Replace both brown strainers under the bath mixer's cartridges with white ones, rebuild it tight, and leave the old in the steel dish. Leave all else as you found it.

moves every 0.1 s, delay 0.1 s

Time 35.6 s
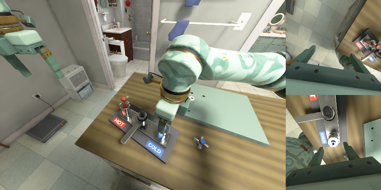C544 R520577295500600500552500585064e591532293 L416546322500600501600500491110e375514266

R501506499
R501514499
R501522499
R500528499
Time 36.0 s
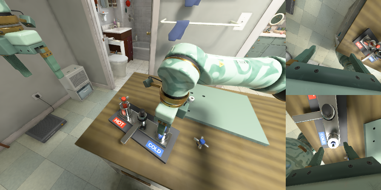C544 R520582295500600500552500585064e592534293 L416546322500600501600500491110e375514266

R500531500
R500525500
R501513499
R500503499500500500500
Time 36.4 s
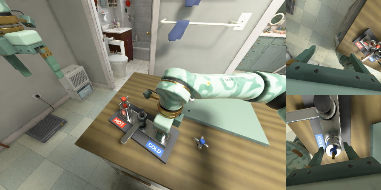C544 R520593295500600500552500585064e592542293 L416546322500600501600500491110e375514266

R500500499
hold
R500500500500500500460
R500499500500500500460
R500499499500500500490
